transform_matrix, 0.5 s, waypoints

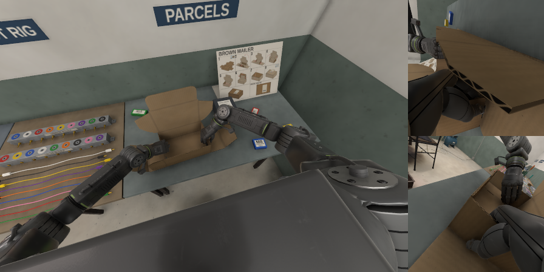R 448 -132 16, -14 3 -99, -11 99 4, 0, tips 14 34 104, 18 43 106, 3 43 104, -10 41 102, -23 39 91. L 482 99 17, 58 2 -81, 2 100 4, 0, tips 11 -34 104, 17 -44 105, 3 -44 105, -11 -41 102, -23 -41 92. Base. Head -16 58. Camera 118 -19 661, 50 -14 -85, -27 -96 0
right matrix: -0.984 -0.110 -0.138 0.448 -0.114 0.993 0.027 -0.132 0.135 0.042 -0.990 0.016; gripper: 0.000; thumb: 0.014 0.034 0.104; index: 0.018 0.043 0.106; middle: 0.003 0.043 0.104; ring: -0.010 0.041 0.102; little: -0.023 0.039 0.091
left matrix: -0.812 0.018 0.583 0.482 0.037 0.999 0.021 0.099 -0.582 0.038 -0.812 0.017; gripper: 0.000; thumb: 0.011 -0.034 0.104; index: 0.017 -0.044 0.105; middle: 0.003 -0.044 0.105; ring: -0.011 -0.041 0.102; little: -0.023 -0.041 0.092
base: 0.000 0.000 0.000
head: -0.273 1.020

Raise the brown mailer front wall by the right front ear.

right matrix: -0.954 -0.107 -0.281 0.448 -0.132 0.989 0.071 -0.132 0.270 0.105 -0.957 0.014; thumb: 0.015 0.063 0.087; index: 0.015 0.023 0.095; middle: 0.004 0.038 0.101; ring: -0.009 0.035 0.098
left matrix: -0.813 0.018 0.583 0.481 0.040 0.999 0.025 0.100 -0.581 0.044 -0.812 0.014; thumb: 0.015 -0.063 0.088; index: 0.016 -0.021 0.092; middle: 0.003 -0.038 0.102; ring: -0.010 -0.036 0.100
